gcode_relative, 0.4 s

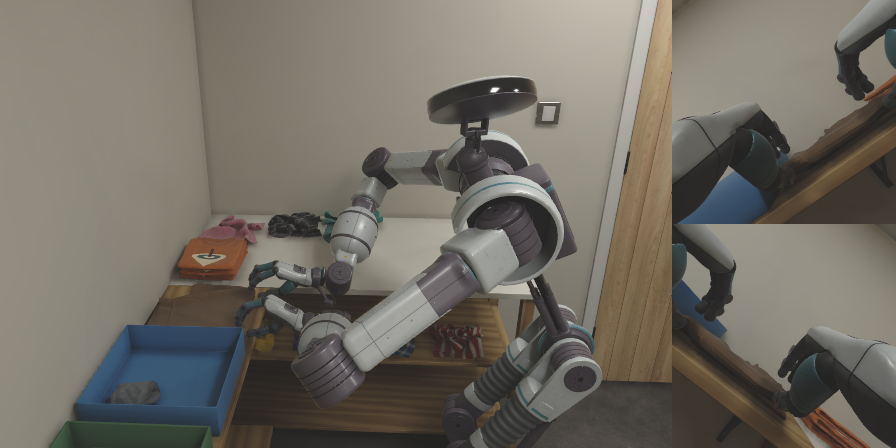R 721 -182 853, 84 3 -54, 53 16 83, 25, tips 22 35 153, 30 81 155, 6 80 154. L 711 15 852, 84 2 -55, -55 8 -83, 26, tips 21 -35 154, 30 -81 155, 6 -81 154. Base. Camera 319 1459 1815, 9 -91 -41, -100 -10 0

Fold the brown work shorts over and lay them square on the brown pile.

T1 G91 G1 X-16.1 Y-0.9 Z19.0 A-0.1 B7.2 C-0.1 S25.1
T2 G91 G1 X-17.1 Y-0.8 Z19.0 A-0.2 B7.2 C-0.1 S26.2
